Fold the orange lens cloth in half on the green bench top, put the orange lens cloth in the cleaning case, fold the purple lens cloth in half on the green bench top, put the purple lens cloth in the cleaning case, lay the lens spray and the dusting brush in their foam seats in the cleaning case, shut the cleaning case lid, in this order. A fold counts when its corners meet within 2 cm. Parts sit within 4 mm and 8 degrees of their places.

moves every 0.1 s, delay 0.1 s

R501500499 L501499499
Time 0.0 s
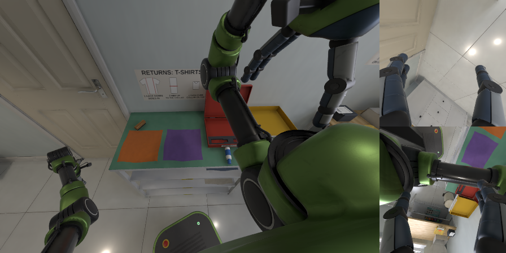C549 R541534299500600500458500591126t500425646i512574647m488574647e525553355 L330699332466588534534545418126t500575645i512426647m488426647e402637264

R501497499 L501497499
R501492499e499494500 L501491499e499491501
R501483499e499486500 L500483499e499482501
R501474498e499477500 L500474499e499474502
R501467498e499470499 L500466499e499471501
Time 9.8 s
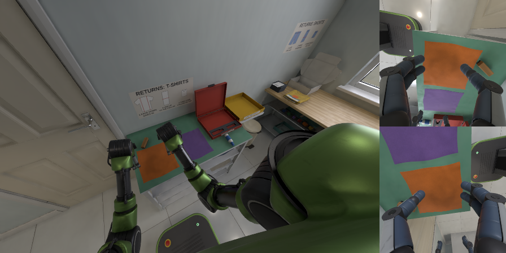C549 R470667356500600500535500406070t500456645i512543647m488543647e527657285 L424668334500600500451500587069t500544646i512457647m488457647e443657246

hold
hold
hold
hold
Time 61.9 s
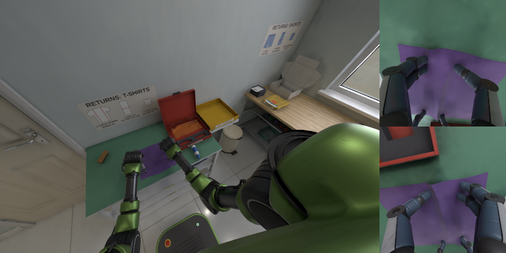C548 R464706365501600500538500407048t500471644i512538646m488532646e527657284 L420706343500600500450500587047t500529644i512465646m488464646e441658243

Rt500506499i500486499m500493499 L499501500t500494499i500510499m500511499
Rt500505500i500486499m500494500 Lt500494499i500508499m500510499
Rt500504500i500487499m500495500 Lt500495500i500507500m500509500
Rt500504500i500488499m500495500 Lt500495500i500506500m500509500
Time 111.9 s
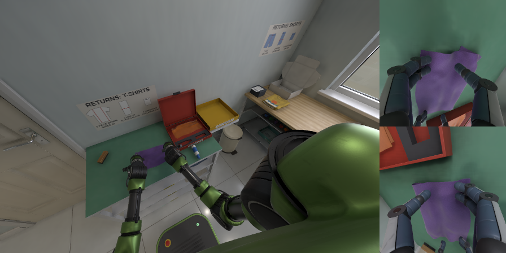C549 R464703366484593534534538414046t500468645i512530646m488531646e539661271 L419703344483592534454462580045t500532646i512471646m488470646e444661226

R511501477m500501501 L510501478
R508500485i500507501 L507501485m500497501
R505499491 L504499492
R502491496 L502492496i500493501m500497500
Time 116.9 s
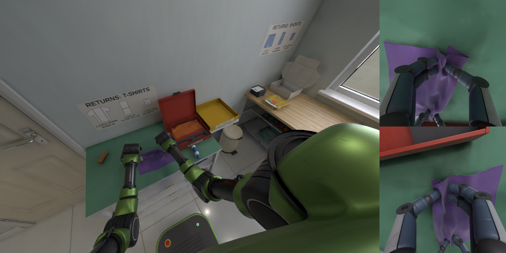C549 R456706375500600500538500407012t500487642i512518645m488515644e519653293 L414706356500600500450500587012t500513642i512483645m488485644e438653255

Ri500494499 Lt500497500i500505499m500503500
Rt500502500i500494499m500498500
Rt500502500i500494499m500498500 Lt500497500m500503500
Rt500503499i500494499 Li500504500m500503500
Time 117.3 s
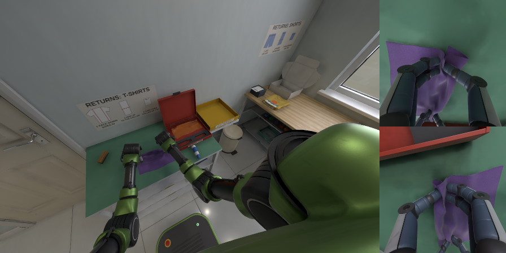C549 R456706375500600500538500407007t500490642i512515645m488512644e520653293 L414706355500600500450500587004t500509642i512488644m488489644e438653255

Ri500494499m500497499 L500501499t500497499m500503499
Ri500494499 Lt500497499i500504499m500504499
R501502500t500502500i500494499 Lt500496499i500504499
Rm500498500
Ri500494499
Rt500502500i500493499m500497500 Li500504499m500504499
R500499500t500503499 L500498500
R500492501m500496499 L500491500t500496499
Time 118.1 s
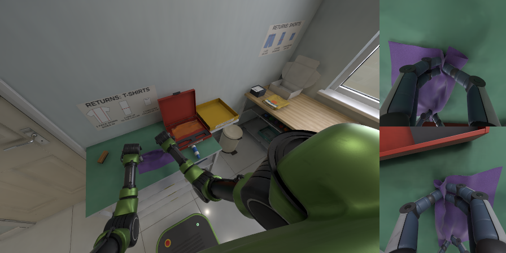C549 R456706375500600500538500407003t500492642i512514645m488510645e519653293 L414706356500600500450500587001t500508642i512490645m488491645e438653255

R500486502i500492498 L500484501
R500480502t500504499 L499479502i500504499m500504499
R500480501m500496499 L500480501t500495499i500505499
Ri500495498 Lt500495498
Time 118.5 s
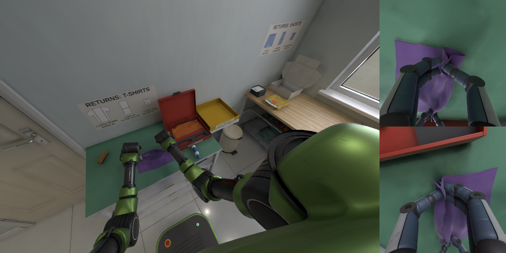C549 R456703375500600500538500407001t500492642i512510645m488510645e520653293 L414703355500600500450500587000t500508643i512491645m488491645e438653255

Rm500495498 Lm500505498
Rt500504499i500494498 Lt500494498i500505498m500506498
L500499500
hold
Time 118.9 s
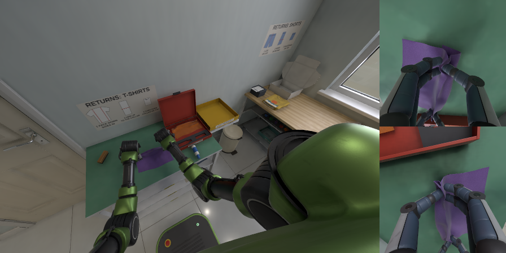C549 R456700375500600500538500407000t500492642i512510645m488510645e519653294 L414700356500600500450500587000t500508643i512491645m488491645e438653255

hold
R498492504t500505498m500494498 L498492504i500506498
R495485511 L495485509
R490478521 L490479519
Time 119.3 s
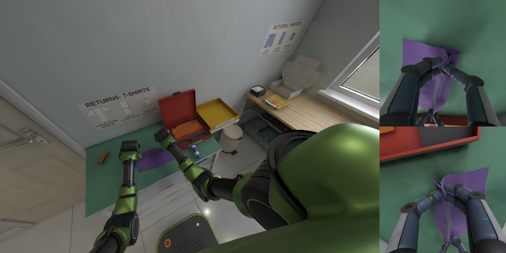C549 R456700376500600500538500407000t500493643i512510646m488510645e519652294 L414700356500600500450500587000t500507643i512491645m488491646e438653256

R486478529 L485478527m500507498
R482485537 L481485535
R479495541 L479495539
R479505542 L479505541t500493497
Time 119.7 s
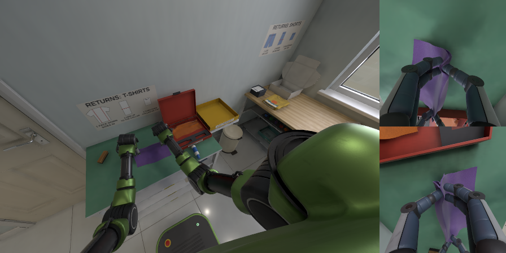C549 R452693384500600500538500407000t500493643i512510646m488509645e514648301 L410694364500600500450500587000t500508644i512492646m488491646e436648264

R480512540 L480512540
R483514534 L482514534
R486513528 L486513527
R491509517 L491508517
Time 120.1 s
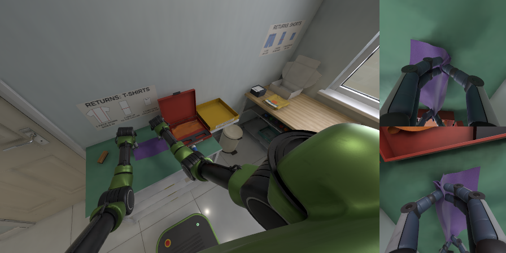C549 R446696397500600499538499407000t500493643i512510646m488509645e506637312 L404696376500600500450501587000t500508644i512491646m488492646e432639276

R496504509
hold
hold
hold
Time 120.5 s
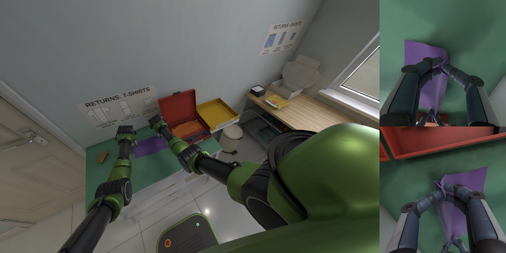C549 R444699401500600500538500407000t500493643i512510646m488509645e503632317 L402699381500600500450500587000t500508644i512491646m488492646e430634281

hold
R503492494 L503492495
R505482489 L505483490
R509468481 L510469482
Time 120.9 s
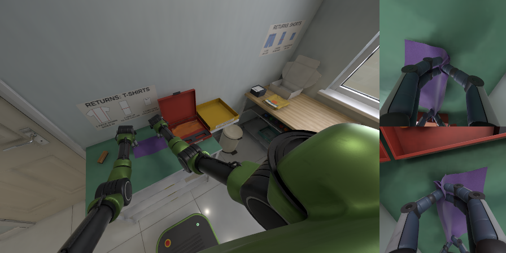C549 R444698401500600500538500407000t500493643i512510646m488509645e503633317 L402698381500600500450500587000t500508644i512491646m488492646e430634281

R513458473 L514458474
R519453463 L520453464
R524455453 L524455454
R529465444 L529465445
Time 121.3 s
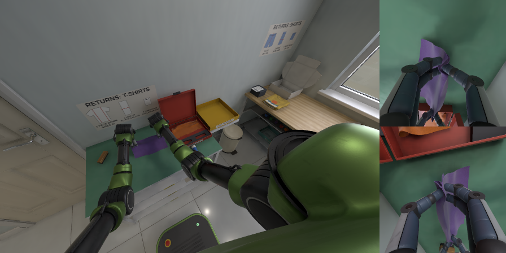C549 R447687394499600500538501407000t500493643i512510646m488509645e508640310 L405687374500600501450499587000t500508644i512491646m488492646e433641274

R531476437 L532476437
R534485433 L534485433
R535489432 L534490431
R535491431 L534491431
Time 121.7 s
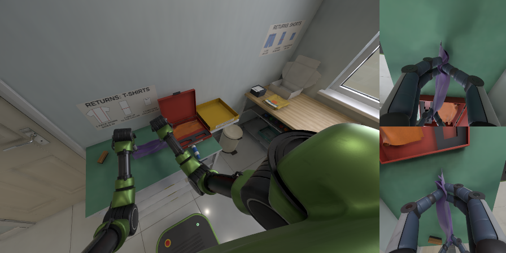C549 R456678376499600501538501407000t500493643i512510646m488509645e516650297 L414678356500600501450499587000t500508644i512491646m488492646e437651259

R535492431 L535492431
R535492431 L535492431
R535492431 L535493431
R535492431 L534493431
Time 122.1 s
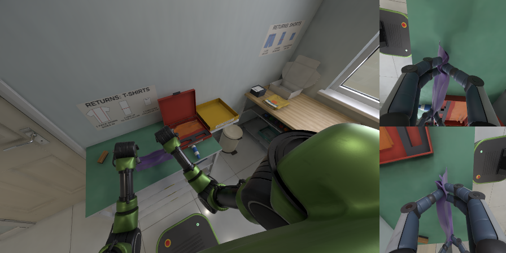C549 R466675355499600501538501407000t500493643i512510646m488509645e527658282 L425675335500600501450499587000t500508644i512492646m488492646e442658242

R534495432 L534495432
R531505439 L530504439i500506498
R526517450 L525517449
R517533467 L516533466
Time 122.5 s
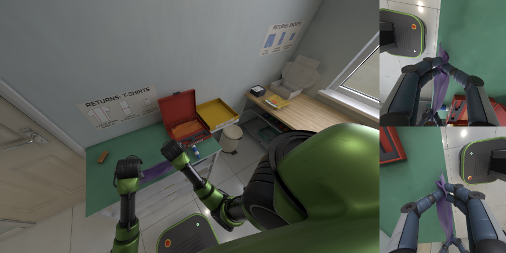C549 R476674334499600501538501407000t500493643i512510646m488509645e540661268 L435674314500600501450499587000t500508644i512492646m488492646e444661223

R508542485 L508543485
R497542505 L496542508497500498500
R489534521 L486534527495500497500
R482524533 L478523543493500497500
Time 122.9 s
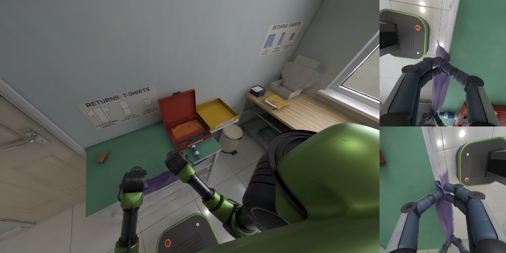C548 R480685327500600500538500407000t500493643i512510646m488509645e549661261 L438685307500600500450500587000t500508644i512492646m488492646e444661212

R479517540 L474517551492500496500
R477514543 L472514556492500496500
R477515544 L471515557493500496500
R476516544 L470516558493500497500
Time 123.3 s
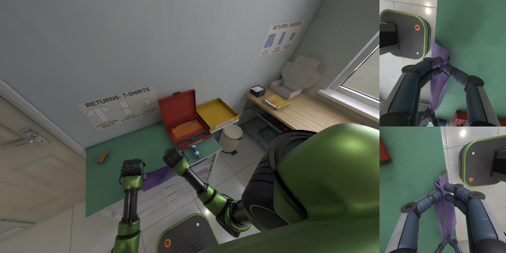C549 R474692338500600499538499407000t500493643i512510646m488509645e542661266 L431692321504600491450510586000t500508644i512492646m488492646e444660229

R477518545 L470517558493500497500
R477518544 L471517557493500496500
R478518542 L472516554493500496500
R479516540 L475515549494500496500
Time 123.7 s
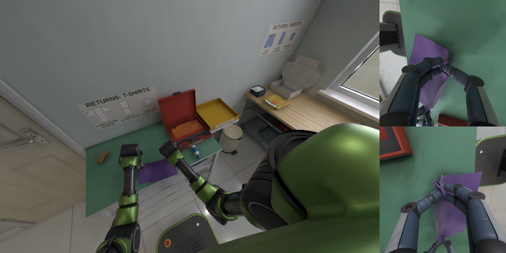C549 R467698353500600499538499407000t500493643i512510646m488509645e533660276 L422698340508598482451520585000t500508644i512492646m488492646e439655251

R481515537 L477513545494500497500m500507497
R484512532 L481511537495500497500
R487510525 L485508530496500498500
R491506516 L490505518
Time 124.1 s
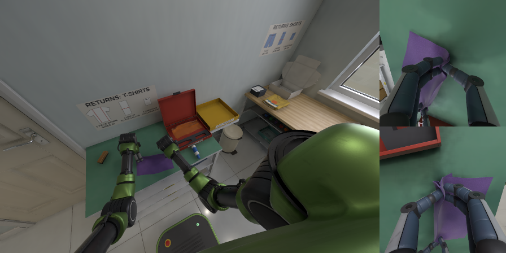C549 R461703365500600499538499407000t500493643i512510646m488509645e525657285 L415703355512596474452528583000t500507644i512492646m488492646e434645269

L495501509499499500500
hold
Ri500493498 L500499500
hold
